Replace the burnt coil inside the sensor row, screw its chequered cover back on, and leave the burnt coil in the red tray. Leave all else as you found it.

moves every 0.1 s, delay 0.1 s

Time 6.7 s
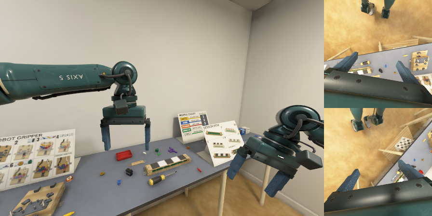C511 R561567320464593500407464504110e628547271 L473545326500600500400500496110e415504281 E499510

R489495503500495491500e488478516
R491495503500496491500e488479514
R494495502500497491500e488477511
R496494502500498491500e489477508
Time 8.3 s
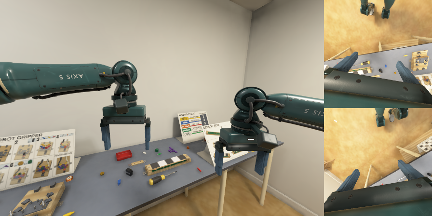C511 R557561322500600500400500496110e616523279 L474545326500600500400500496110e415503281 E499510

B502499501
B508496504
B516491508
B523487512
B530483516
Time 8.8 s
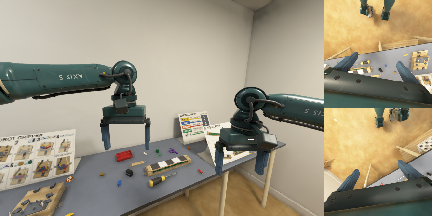C511 R557560322500600501400500496110e617523281 L474544326501600500400501496110e416503283 E499510

B537480519
B543477522
B548474525
B553472528
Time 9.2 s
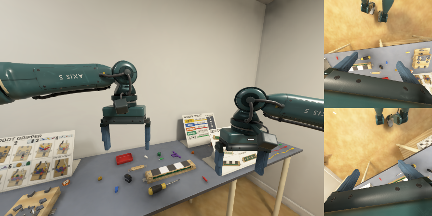C511 R557561322500600500400500496110e617523283 L473545326500600500400500496110e416503283 E499510

B557470530
B560468531
B562467532
B563467532
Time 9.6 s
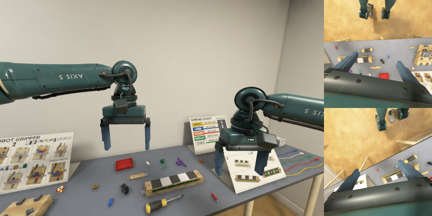C511 R557561322500600500400500496110e616523279 L473545326500600500400500496110e415503281 E499510

B564467533
B563467533
B562467532
B559468531
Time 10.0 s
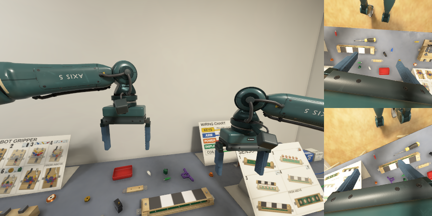C511 R557561322500600500400500496110e617523284 L473545326500600500400500496110e416503283 E499510

B556470529
B552472527
B548474525
B543477522
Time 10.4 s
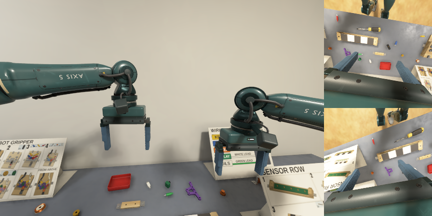C511 R557561322500600500400500496110e616523279 L473545326500600500400500496110e415503281 E499510

B536481519
B529484515
B522488512
B515491508
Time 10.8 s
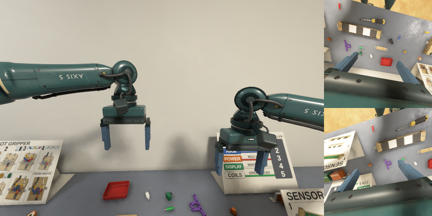C511 R557561322500600500400500496110e616523280 L473545326500600500400500496110e415503282 E499510

B508496504
hold
hold
hold
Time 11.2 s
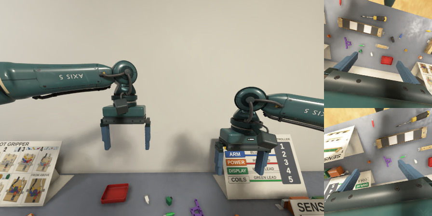C511 R557561322500600500400500496110e616523279 L473545326500600500400500496110e415503281 E499510

hold
hold
hold
hold
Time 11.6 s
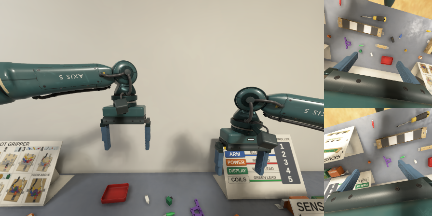C511 R557561322500600500400500496110e616523279 L473545326500600500400500496110e415503281 E499510

E497510
E490535
E481565
E475586
E475586
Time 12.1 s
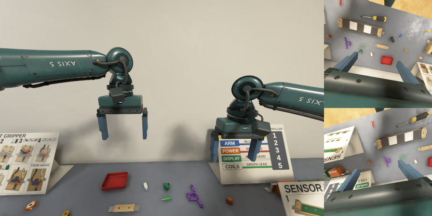C520 R552557324500600500400500491110e613519284 L469541324500600500400500491110e413500277 E497519

E481563
hold
hold
hold
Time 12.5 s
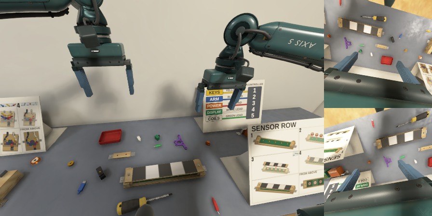C535 R544551329500600500401500483110e609513294 L461535322500600500401500483110e409494271 E492534

hold
hold
hold
R494500497499510502460 L503510495500506500460
R488500495499522505460 L507522489500513500460
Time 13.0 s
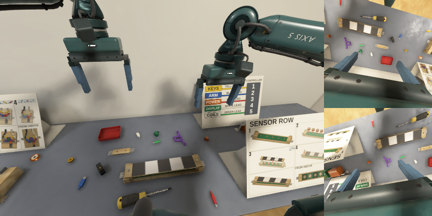C535 R544551329499600500401499484110e608513294 L461535322500600500401500484109e409494270 E492534

R481499492497534508460 L510535482500520500460
R476498490495542509463e499494497 L512543478500525500464e489514504
R474498489493546510500e498492497 L514548476500528500500e491515506
R474498488491548510500e499493496 L514549475500529500500e494516509
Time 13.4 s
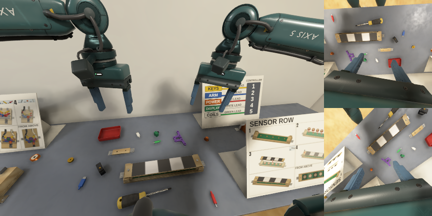C535 R534550325486599497411488544074e608511293 L467553313500600500402500520069e404500273 E492534

R474499488489548510500e499494497 L515550475500529500500e497518512
R473499489487547509500e499494498 L515550474499529500500e500518514
R473498489485547509500e498494498 L515549474499529499500e503519516
R473498488484546509500e498493497 L515549475500529499500e507519517
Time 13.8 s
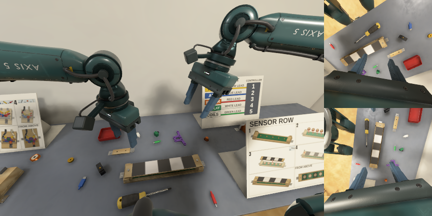C535 R523550319470595495462494592064e607508292 L473575302500600500420500559060e404507278 E492534

R474498488482545509500e498493496 L515550475500529500500e511520518
R474497489480545509500e498493496 L515549475500529500500e515521520
R474497489478544508500e497492497 L514547476500527500500
R474498489476543508500e496491497 L513543477500525500500
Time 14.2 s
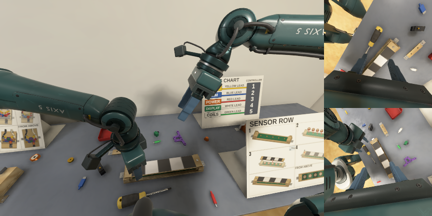C535 R513549315457590493518517597064e606506291 L479593293500600500447500585060e408514285 E492534

R474498489475542507500 L510534482500520500500
R475497489473541507500 L506523488500514499500
R475497489472539507500 L503511494500507499500
R477497489473535507500
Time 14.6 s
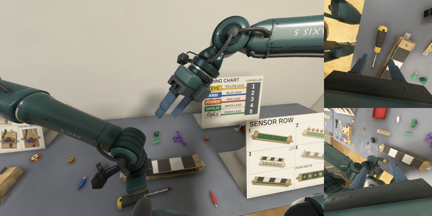C535 R501548309442581489568555549064e604501290 L483606287500600500471500596060e415522292 E492534

R482498492478527505500e494490496
R488499494485519503500 L500500500
R493499497492510502500
hold
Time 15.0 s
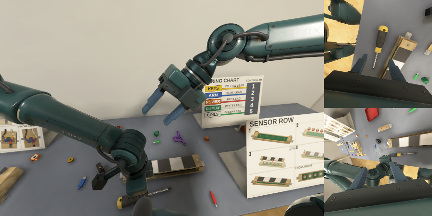C535 R495547306435575489574566513064e602497288 L483606287500600500471500596060e415522292 E492534

hold
hold
L499512500
L499524500
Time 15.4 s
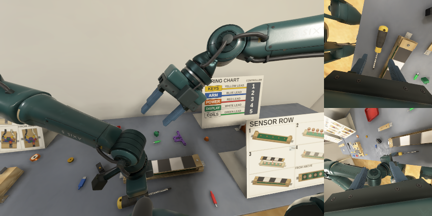C535 R495547306435575489574566513064e602497288 L483607287500600500471500596060e415522292 E492534

L499532500
L499532500
L499529499
L500525499
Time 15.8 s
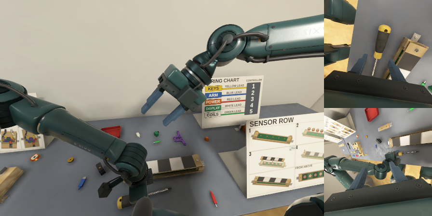C535 R495547306435575489574566513064e602497288 L483621287500600500471500596060e417532295 E492534

L500522500
L500518500e506509503
L500511500
hold
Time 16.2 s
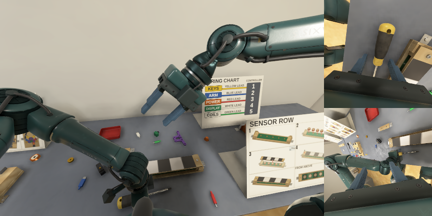C535 R495547306435575489574566513064e602498288 L482629287500600500471500596060e419536296 E492534

hold
L500499500500500500460
L500499500500500500460
L500500500500500500460
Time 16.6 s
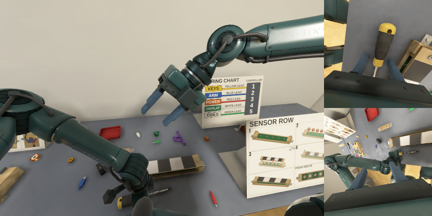C535 R495547306435575489574566513064e602498289 L483629287500600500471500596046e419536296 E492534

L500500500500500500460
L500500500500500500463
hold
hold
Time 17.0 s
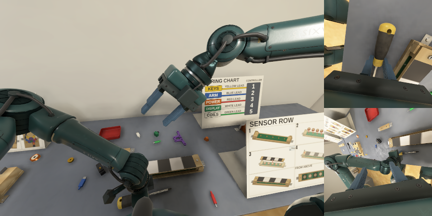C535 R495547306435575489574566513064e602498289 L483629287500600500471500596026e419536296 E492534

hold
L500487500
L500472501500497499500
L499459503500487497500
R500500500 L498454505499476494500
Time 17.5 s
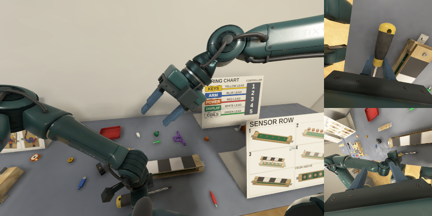C535 R495547306435575489574566513064e602498289 L483621287501600500467500595026e415530294 E492534

L498461507499465491500
L498472508497458489500e469491481
L498478509495456488500e470496481
L497478509494456487500e470498479
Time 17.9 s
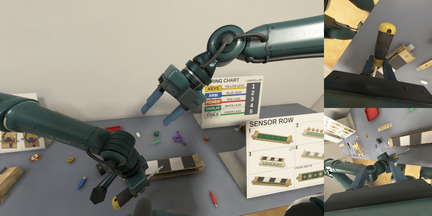C535 R495547306435575489574566513064e602498289 L482607289512599502430507571026e405525288 E492534

L497478509492456487500e470500478
L497479509489456487500e475503479
L497479509487456487500e475502478
L497478509486457487500e477501478
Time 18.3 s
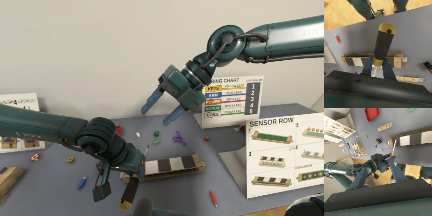C535 R495547306435575489574566513064e602498289 L480598293529595504405529512026e393525278 E492534

L497478509485458486500e480502478
L498478509483459486500e481502479
L497478509481460486500e482503479
L497477509479461485500e484503479
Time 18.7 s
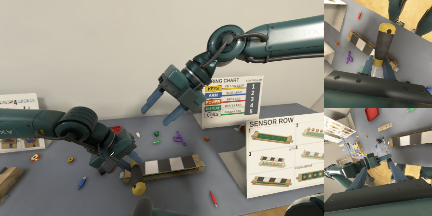C535 R495547306435575489574566513064e602498289 L479588297547588508430542442026e383526267 E492534

L497477509477462485500e485503480
L497477509476463485500e488502482
L497478508475466486500e490502484
L497480508476469486500e491503485
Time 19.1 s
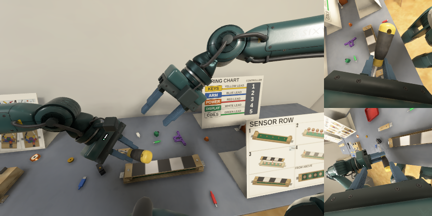C535 R495547306435575489574566513064e602498289 L478579300560580510476529407026e379527260 E492534

L498484506480476489500e494501489
L499489504486484492500
L499495502493492496500
L500498501
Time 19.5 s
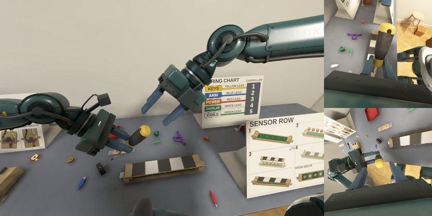C535 R495547306435575489574566513064e602498289 L477572303569571511514502401026e377528255 E492534

hold
L500500500
R499501500 L500500500500500500500
R492508498
R485517496
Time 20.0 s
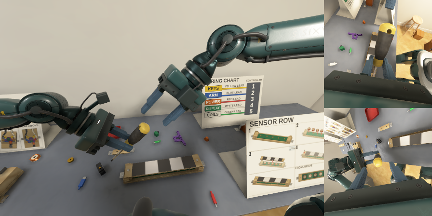C535 R495547306435575489574566513064e601497289 L477571303570571512517500401026e376528255 E492534

R479523496
R477525496
R478525496
R480523497
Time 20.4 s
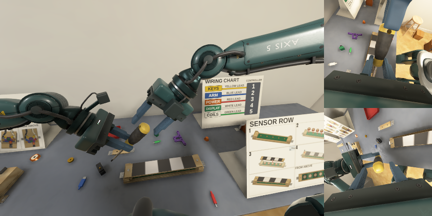C535 R486557304435575489574566513064e591496295 L477571303570571512517500401026e376528255 E492534

R483520497
R486516498
R492509499
R498503500
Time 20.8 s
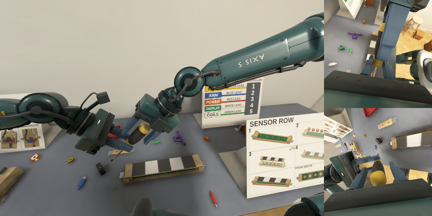C535 R480565303435575489574566513064e584495298 L477571303570571512517500401026e376528255 E492534

hold
R500500500500500500460
R500500500500500500460
R500500500500500500460
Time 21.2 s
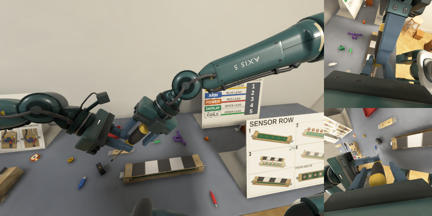C535 R479565303435575489574566513058e583495299 L477571303570571512517500401026e376528255 E492534

R500500500500500500460
R500499500500500500460
R500499499500500500464
hold
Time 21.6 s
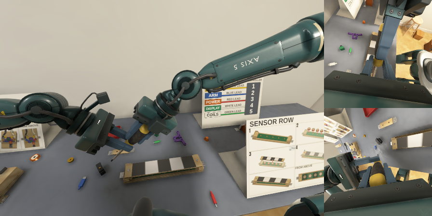C535 R479565303435575489574566513029e583495299 L477571303570571512517500401026e376528255 E492534

R500500500
R500500500
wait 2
L500500500500500500534
hold
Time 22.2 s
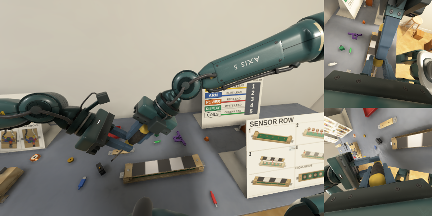C535 R479565303435575489574566513029e583495299 L477571303570571512517500401026e376528255 E492534

hold
hold
hold
hold
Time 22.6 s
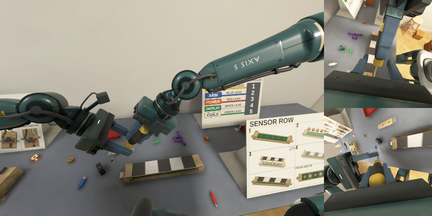C535 R479565303435575489574566513029e583495299 L477571303570571512517500401058e376528255 E492534

L495496499
L487487498
L475480497500500501520
L462477495499500504500
